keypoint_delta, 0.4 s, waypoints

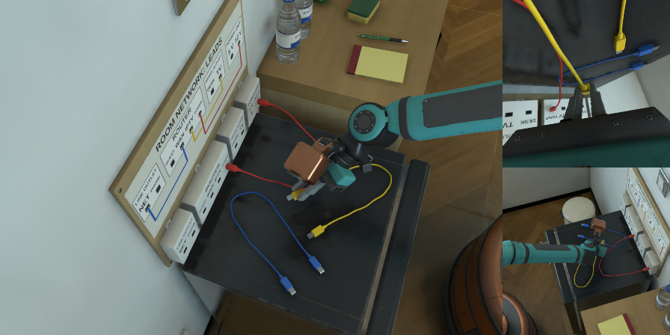R 58 892 449, -66 69 -30, 41 0 -91, 15. Camera 976, -5 86 50, 100 6 0

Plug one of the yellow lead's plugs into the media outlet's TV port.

R474455519511514548486514572
